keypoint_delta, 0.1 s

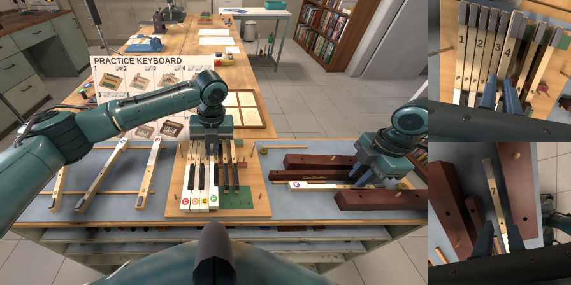R 393 419 285, 0 100 0, 0 0 -100, 21. L -7 403 373, 0 100 4, 100 0 1, 11. Base. Head 0 45. Camera 489, 0 70 71, 100 0 0

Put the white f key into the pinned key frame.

L500510503489500495511500495 B500500500 E500500
